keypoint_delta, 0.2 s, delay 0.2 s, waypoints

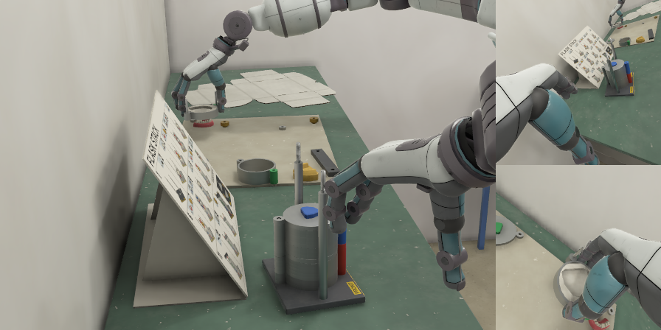R -150 527 1827, 0 100 1, -99 0 -16, 83, tips 22 7 153, 30 111 155, 6 109 154. L 154 358 669, -4 97 23, 69 19 -70, 119, tips 22 14 152, 30 -130 154, 6 -130 154. Base. Camera 620, -1 36 93, 100 4 0

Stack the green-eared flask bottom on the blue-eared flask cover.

R532423388486501498514501502t502535496i499477499m501487499 L501500500500500499499501499 B500500500
